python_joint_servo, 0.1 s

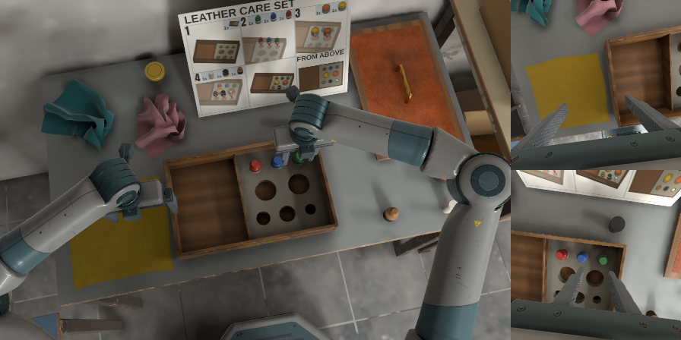R joints 111 28 -103 93 -72 86 -118, 632 -128 114, 1 0 -100, 0 -100 0, 53. L joints 107 48 -91 110 105 -97 64, 549 251 134, 0 0 -100, 0 -100 0, 128. Torso joints 518. Base. Camera 265 48 1264, 29 -6 -95, -17 -99 1
right.servo_j([1.935, 0.489, -1.795, 1.622, -1.265, 1.501, -2.055])
right.gripper.move(0.053)
left.servo_j([1.871, 0.833, -1.582, 1.927, 1.833, -1.695, 1.110])
left.gripper.move(0.128)
torso.move(0.518)
base.move(0.000, 0.000, 0.000)

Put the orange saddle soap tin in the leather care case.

right.servo_j([1.958, 0.628, -1.821, 1.697, -1.266, 1.512, -2.121])
right.gripper.move(0.056)
